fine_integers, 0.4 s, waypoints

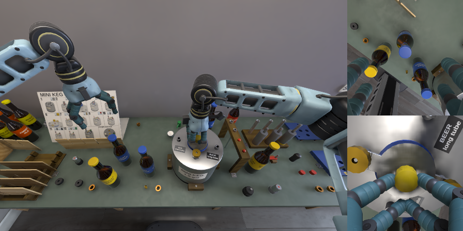R 417 -81 959, -2 1 -100, -99 -12 2, 20, tips 18 -17 130, 19 20 131, -19 5 130, -19 -4 130. L 433 260 1072, 0 0 -100, 66 -75 0, 86, tips 19 51 131, 19 -51 131, -19 -51 131, -19 51 131. Base. Head 0 45. Camera 135 1 1369, 70 0 -71, 0 -100 0
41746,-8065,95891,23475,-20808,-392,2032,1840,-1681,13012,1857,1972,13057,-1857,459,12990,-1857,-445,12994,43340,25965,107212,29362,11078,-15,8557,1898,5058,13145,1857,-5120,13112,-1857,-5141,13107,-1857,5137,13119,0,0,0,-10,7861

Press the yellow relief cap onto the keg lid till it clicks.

41719,-8103,94545,23470,-20803,-590,512,1841,1379,11322,1857,-2593,9771,-1857,-3402,9415,-1857,3425,9412,43317,25976,107221,29374,11083,-7,8558,1899,5126,13104,1857,-5094,13114,-1857,-5069,13181,-1857,5074,13109,0,6,2,-12,7860
